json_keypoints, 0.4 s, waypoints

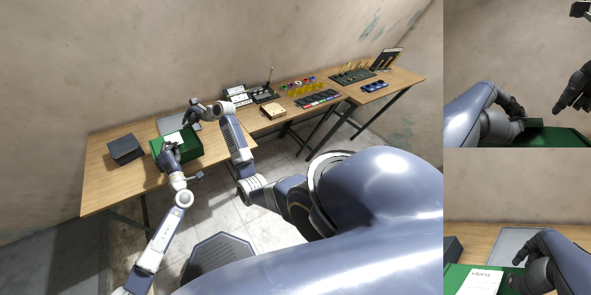R 629 -93 137, 12 67 -73, 99 -13 4, 5, tips 15 32 125, 15 61 125, 6 44 74, -10 40 66, -21 39 60. L 543 -19 119, 88 -36 -31, -45 -43 -78, 0, tips 16 -42 124, 25 -50 125, 6 -58 124, -10 -43 56, -22 -42 51. Base. Camera 101 -33 624, 54 -26 -80, -43 -90 0
{"right": {"points": [614.9, -173.3, 225.1, 616.6, -91.2, 136.7, 641.5, -94.5, 137.6], "thumb": [15.2, 32.2, 124.5], "index": [15.5, 61.1, 125.3], "middle": [6.2, 43.7, 74.2], "ring": [-9.8, 40.5, 66.0], "little": [-20.9, 38.8, 59.8]}, "left": {"points": [437.6, 24.4, 156.0, 538.5, -23.3, 110.7, 547.6, -14.6, 126.3], "thumb": [15.5, -42.2, 123.7], "index": [24.7, -50.0, 125.3], "middle": [6.4, -58.1, 123.8], "ring": [-10.2, -42.8, 56.0], "little": [-22.0, -42.1, 51.2]}, "base": [0.0, 0.0, 0.000]}

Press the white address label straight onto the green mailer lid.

{"right": {"points": [612.5, -125.5, 210.8, 614.2, -43.4, 122.3, 639.2, -46.7, 123.3], "thumb": [15.2, 32.0, 124.5], "index": [15.3, 61.4, 125.4], "middle": [6.9, 43.7, 74.3], "ring": [-9.9, 40.8, 66.1], "little": [-20.6, 38.8, 59.8]}, "left": {"points": [437.6, 24.6, 155.9, 538.5, -23.0, 110.6, 547.6, -14.3, 126.2], "thumb": [17.9, -53.6, 119.6], "index": [21.7, -42.1, 122.2], "middle": [6.0, -54.8, 122.5], "ring": [-10.3, -42.8, 56.1], "little": [-21.6, -41.7, 51.4]}, "base": [0.0, -0.1, 0.000]}
